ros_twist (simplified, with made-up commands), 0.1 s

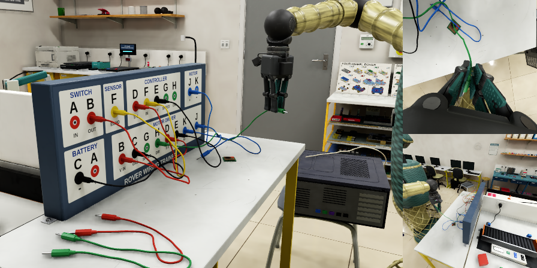R 514 -199 1035, 1 0 -100, -58 -82 0, 11. Camera 224 888 1233, 42 -87 -25, -90 -44 1

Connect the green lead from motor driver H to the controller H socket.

twist: {linear: {x: -0.117, y: 0.038, z: 0.186}, angular: {x: 0.00, y: -0.01, z: -1.47}}
gripper: {position: 0.000}
